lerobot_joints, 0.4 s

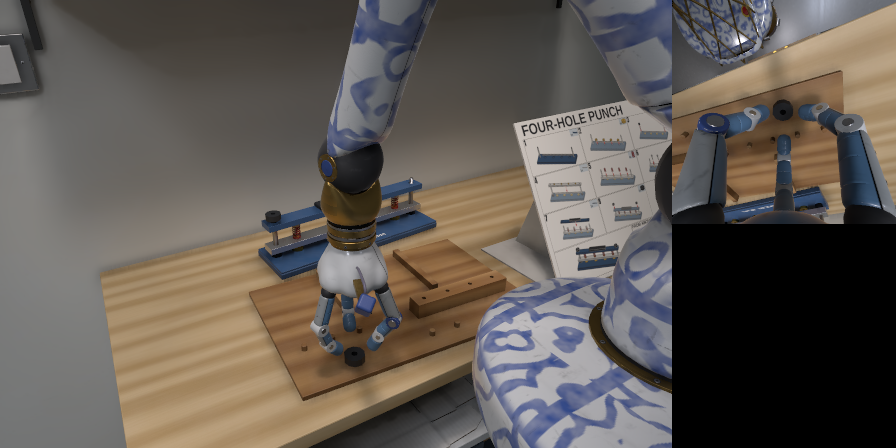R joints -52 32 -17 129 25 21 -26, 340 211 56, 1 0 -100, 77 64 1, 39, tips 0 -28 146, 24 14 147, -24 14 147. Torso joints 569. Base. Camera -121 462 488, 80 -40 -44, -46 -89 -4
{"j1.pos": -52.0, "j2.pos": 32.0, "j3.pos": -16.8, "j4.pos": 129.2, "j5.pos": 24.9, "j6.pos": 21.2, "j7.pos": -25.8, "grip.pos": 28, "thumb_x.pos": 0.0, "thumb_y.pos": -27.6, "thumb_z.pos": 146.2, "index_x.pos": 23.8, "index_y.pos": 13.7, "index_z.pos": 146.9, "middle_x.pos": -24.0, "middle_y.pos": 14.1, "middle_z.pos": 146.6, "t1.pos": 568.6, "forward.pos": 0.0, "left.pos": 0.0, "turn_left.pos": 0.0}

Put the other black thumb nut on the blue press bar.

{"j1.pos": -48.6, "j2.pos": 35.8, "j3.pos": -13.5, "j4.pos": 128.6, "j5.pos": 26.7, "j6.pos": 17.7, "j7.pos": -27.9, "grip.pos": 28, "thumb_x.pos": 0.0, "thumb_y.pos": -27.8, "thumb_z.pos": 146.3, "index_x.pos": 24.1, "index_y.pos": 13.8, "index_z.pos": 147.0, "middle_x.pos": -23.6, "middle_y.pos": 13.8, "middle_z.pos": 146.5, "t1.pos": 568.6, "forward.pos": -0.1, "left.pos": 0.2, "turn_left.pos": 0.0}
